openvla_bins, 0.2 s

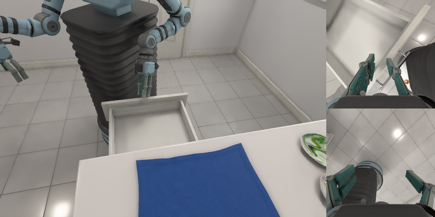R -673 -154 768, -4 68 73, -84 -42 35, 120. L -98 -78 817, -11 94 32, -74 -30 60, 31. Camera 1270, 4 -68 -73

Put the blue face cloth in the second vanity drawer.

128 128 128 128 128 128 255 134 152 99 121 110 114 94
